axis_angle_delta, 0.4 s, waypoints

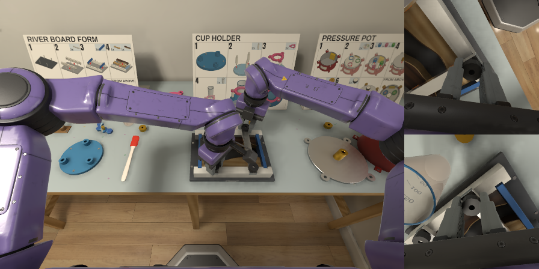R 539 -160 71, 0 0 -100, -49 -87 0, 27. L 378 -39 71, 0 0 -100, -73 68 0, 28. Base. Head 0 52. Camera 125 0 546, 62 0 -78, 0 -100 0

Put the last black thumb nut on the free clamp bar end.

right position: 0.0 0.0 -0.2; rotation: 0.12 0.35 -0.93 0.3; gripper: 1.8
left position: 0.0 0.0 -0.2; rotation: 0.01 0.02 -1.00 0.5; gripper: 0.0
